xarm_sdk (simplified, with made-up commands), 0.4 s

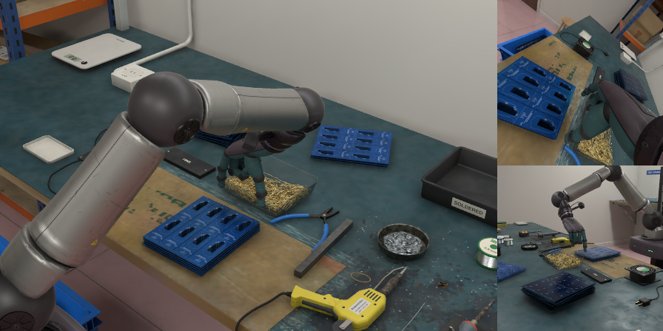R 563 28 60, -9 1 -100, -1 100 1, 61, tips 15 -5 124, 15 98 125, 7 44 74, -10 41 66, -21 40 59. Base. Camera -263 -746 821, 63 57 -53, 67 -74 -1
arm.set_servo_cartesian([562.7, 27.6, 59.6, 179.4, -4.9, -179.1])
arm.set_gripper_position(538)
arm.move_thumb(14.7, -4.7, 124.4)
arm.move_index(14.7, 98.3, 125.1)
arm.move_middle(6.7, 43.7, 73.9)
arm.move_ring(-10.2, 40.7, 65.7)
arm.move_little(-21.4, 39.6, 59.1)
base.move(0.0, 0.0, 0.0)

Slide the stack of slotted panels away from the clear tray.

arm.set_servo_cartesian([558.6, 32.4, 36.9, 180.2, -9.0, -176.2])
arm.move_thumb(15.0, -4.6, 123.9)
arm.move_index(14.8, 98.3, 125.1)
arm.move_middle(6.6, 44.1, 73.1)
arm.move_ring(-10.3, 40.7, 65.6)
arm.move_little(-21.4, 39.6, 58.6)
base.move(0.0, 0.1, 0.0)
